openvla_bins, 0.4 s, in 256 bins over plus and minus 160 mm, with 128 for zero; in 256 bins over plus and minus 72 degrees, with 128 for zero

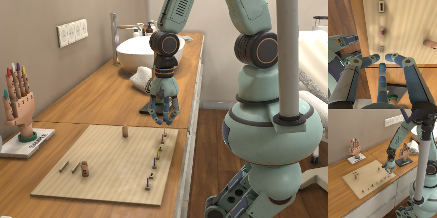R 3 36 1073, 0 93 36, -79 -22 58, 16, tips 0 -16 147, 14 8 146, -14 8 146. Base. Camera 482, -1 -93 -36

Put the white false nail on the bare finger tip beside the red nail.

128 134 128 128 128 128 28 128 128 128 128 128 128 128 128 128 128 128 128
